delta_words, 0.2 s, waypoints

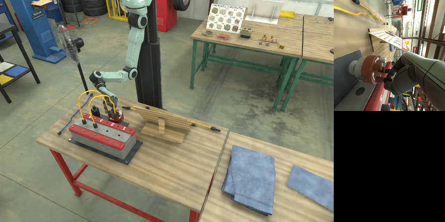R -409 1029 1132, -10 65 -76, 97 -10 -21, 3, tips 18 41 148, 21 71 150, 8 54 76, -14 52 67. Base. Camera 1186, -1 67 74, 100 2 0

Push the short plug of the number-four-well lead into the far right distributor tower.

R left 1 down 10 tipright 2 close 3t509534485i507467484m500499501r500499500 B500500499
